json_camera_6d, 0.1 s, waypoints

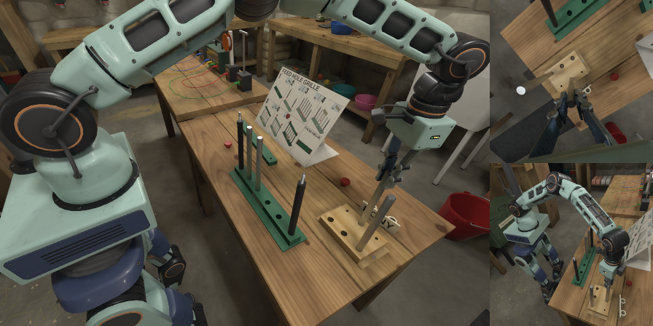R 352 36 557, 1 76 65, -12 -64 75, 17. Base. Camera 621, -1 -76 -65
{"arm": {"position": [0.352, 0.036, 0.557], "rotation": [-0.992, 0.083, -0.090, -0.122, -0.645, 0.754], "gripper": 0.017}, "base": [0.000, 0.000, 0.000]}

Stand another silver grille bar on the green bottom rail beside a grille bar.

{"arm": {"position": [0.346, 0.007, 0.533], "rotation": [-0.992, 0.089, -0.084, -0.122, -0.645, 0.754], "gripper": 0.000}, "base": [0.001, -0.001, 0.000]}
